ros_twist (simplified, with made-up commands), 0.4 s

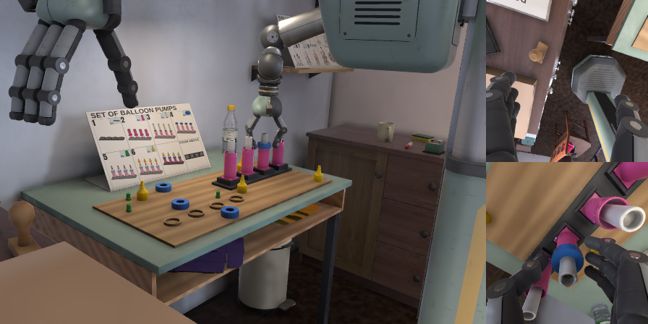R 464 -459 110, 1 1 -100, 84 54 1, 49, tips 0 -34 145, 23 31 147, 0 33 146, -23 31 146. L 333 353 323, 0 0 -100, 0 -100 0, 126, tips 0 76 145, 23 -74 147, 0 -74 147, -23 -74 147. Base. Camera -74 724 398, 44 -86 -26, -88 -47 5

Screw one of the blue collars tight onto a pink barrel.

right_twist: {linear: {x: 0.001, y: -0.001, z: 0.000}, angular: {x: -0.03, y: 0.01, z: 1.82}}
right_gripper: {position: 0.049}
right_thumb: {thumb_x: 0.000, thumb_y: 0.000, thumb_z: 0.000}
right_index: {index_x: 0.000, index_y: 0.000, index_z: 0.000}
right_middle: {middle_x: 0.000, middle_y: 0.000, middle_z: 0.000}
right_ring: {ring_x: 0.000, ring_y: 0.000, ring_z: 0.000}
left_twist: {linear: {x: 0.000, y: 0.000, z: 0.000}, angular: {x: 0.00, y: 0.00, z: 0.00}}
left_gripper: {position: 0.126}
left_thumb: {thumb_x: 0.000, thumb_y: 0.000, thumb_z: 0.000}
left_index: {index_x: 0.000, index_y: 0.000, index_z: 0.000}
left_middle: {middle_x: 0.000, middle_y: 0.000, middle_z: 0.000}
left_ring: {ring_x: 0.000, ring_y: 0.000, ring_z: 0.000}
cmd_vel: {linear: {x: 0.000, y: 0.000}, angular: {z: 0.000}}
